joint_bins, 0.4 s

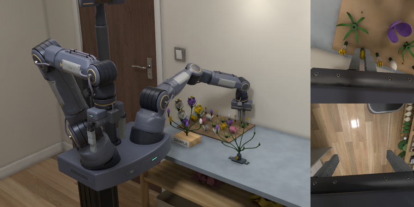R joints 23 -2 18 92 -19 89 -5, 358 -336 416, 0 0 -100, 0 100 0, 110. L joints -83 -65 -122 43 -66 67 51, 163 822 37, -5 13 -99, -95 -31 0, 10. Torso joints 574. Base. Camera 1239 -1063 973, -63 68 -36, 74 67 -4

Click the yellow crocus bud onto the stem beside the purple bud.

128 128 128 128 128 128 128 255 142 155 135 166 133 132 146 16 128 128 128 128
